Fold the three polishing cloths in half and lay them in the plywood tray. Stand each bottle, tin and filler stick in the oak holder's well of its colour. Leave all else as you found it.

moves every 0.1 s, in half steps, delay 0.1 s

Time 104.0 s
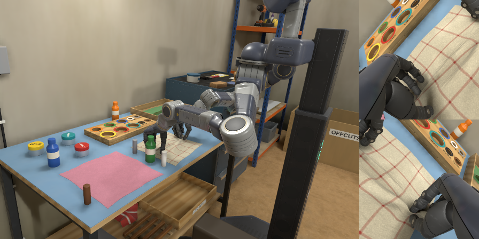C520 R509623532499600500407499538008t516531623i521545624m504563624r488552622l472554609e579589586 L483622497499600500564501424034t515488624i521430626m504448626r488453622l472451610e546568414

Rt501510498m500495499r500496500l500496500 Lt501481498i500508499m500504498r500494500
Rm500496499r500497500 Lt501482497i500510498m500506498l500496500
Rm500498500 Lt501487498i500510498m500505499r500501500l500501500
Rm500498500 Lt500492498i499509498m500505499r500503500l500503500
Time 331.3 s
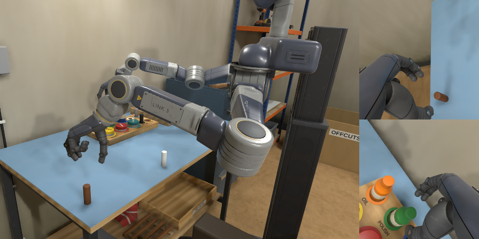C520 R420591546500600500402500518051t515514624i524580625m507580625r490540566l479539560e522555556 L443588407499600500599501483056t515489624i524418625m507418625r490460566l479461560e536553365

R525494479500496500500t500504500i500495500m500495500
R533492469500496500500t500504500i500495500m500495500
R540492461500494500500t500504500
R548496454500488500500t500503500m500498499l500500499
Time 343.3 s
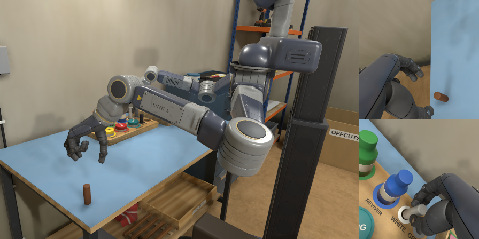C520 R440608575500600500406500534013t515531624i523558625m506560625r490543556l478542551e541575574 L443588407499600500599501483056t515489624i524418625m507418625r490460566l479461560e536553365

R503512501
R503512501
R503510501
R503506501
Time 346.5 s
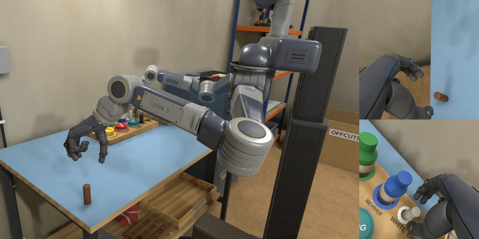C520 R440604575500600500406500534040t514519624i524574625m506574625r490540566l479539560e540573575 L443588407499600500599501483056t515489624i524418625m507418625r490460566l479461560e536553365

R504454502
R506456503500502500500
R513458506
R528468516501504502500
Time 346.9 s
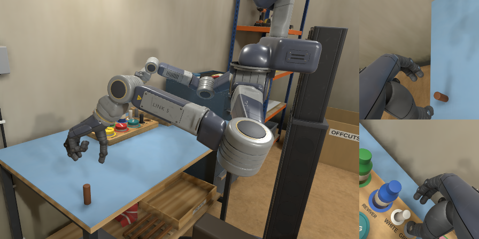C520 R441595575500600500406500535040t514519624i524574625m506574625r490540566l479539560e539569577 L443588407499600500599501483056t515489624i524418625m507418625r490460566l479461560e536553365

R544478525501508502500
R561486534502510503500
R571488540503510505500
R578488543502512503500
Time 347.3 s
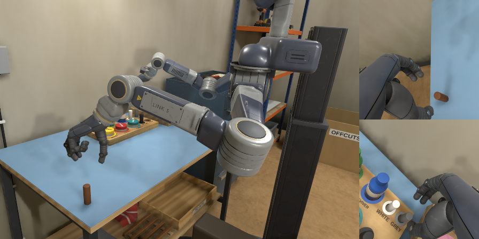C520 R451590581497600502409497541040t514519624i524574625m506574625r490540566l479539560e548575582 L443588407499600500599501483056t515489624i524418625m507418625r490460566l479461560e536553365

R578488543502512503500e556526526
R578488543503512505500
R579488545502512503500
R579488545502512503500
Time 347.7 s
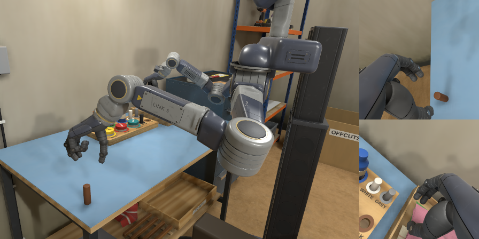C520 R468587591493600504413492549040t514519624i524574625m506574625r490540566l479539560e561581587 L443588407499600500599501483056t515489624i524418625m507418625r490460566l479461560e536553365

R579488545505512504500
R579488542504512502500
R578488543502512503500e553518504
R578488543503512505500e555516503
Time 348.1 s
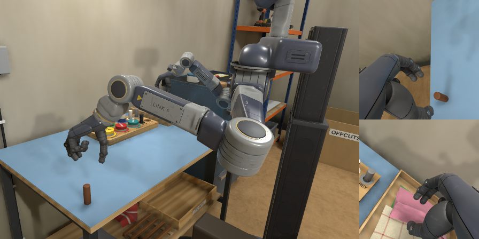C520 R485585600491599508419488557040t514519624i524574625m506574625r490540566l479539560e574587587 L443588407499600500599501483056t515489624i524418625m507418625r490460566l479461560e536553365

R579488545503512505500
R578488543502512503500
R577488541504512502500
R571488540504512502500
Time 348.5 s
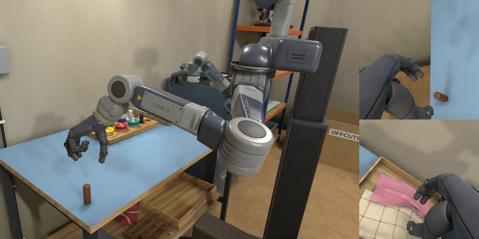C520 R502582610488599511425484564040t514519624i524574625m506574625r490540566l479539560e585591586 L443588407499600500599501483056t515489624i524418625m507418625r490460566l479461560e536553365

R565490537502510503500
R555492531502508503500
R543492524502508503500
R531494517
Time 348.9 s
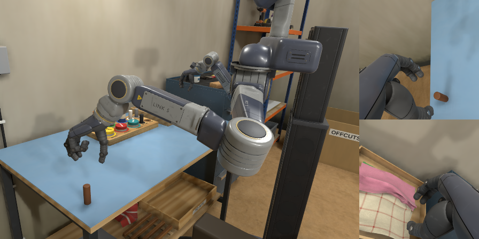C520 R515580618486598514430480569040t514519624i524574625m506574625r490540566l479539560e592594583 L443588407499600500599501483056t515489624i524418625m507418625r490460566l479461560e536553365

R520496511500502500500
R512498505500502500500
hold
R503500501
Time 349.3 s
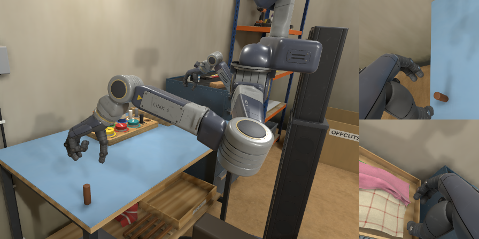C520 R519579620485598515432479570040t514519624i524574625m506574625r490540566l479539560e593594583 L443588407499600500599501483056t515489624i524418625m507418625r490460566l479461560e536553365

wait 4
R502500499
hold
hold
hold
L500502500t500495500i500505500m500505500
L500508500
L499518498t500495500i500505500m500505500
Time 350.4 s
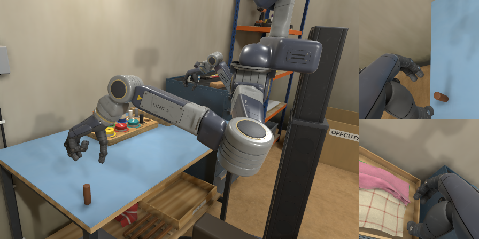C520 R519580620486598515432480570040t514519624i524574625m506574625r490540566l479539560e593594583 L443589407499600500599501483051t515486624i524421625m507420625r490460566l479461560e536554365

L498526497t500496500i500505500m500505500
L495532496500502500500t500496500
L494536494t500499500i500501500m500501500
L495538496t500495499i499503499m500502499l500499499
